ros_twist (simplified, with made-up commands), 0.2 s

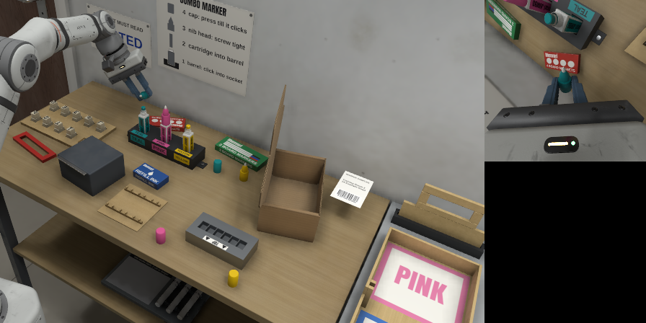R 750 -90 99, 10 -49 -86, -30 81 -50, 22. Base. Camera -329 -614 819, 77 15 -63, 26 -96 9

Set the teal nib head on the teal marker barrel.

twist: {linear: {x: -0.093, y: -0.040, z: 0.073}, angular: {x: -0.72, y: 1.21, z: 0.97}}
gripper: {position: 0.000}
cmd_vel: {linear: {x: 0.000, y: 0.000}, angular: {z: 0.00}}
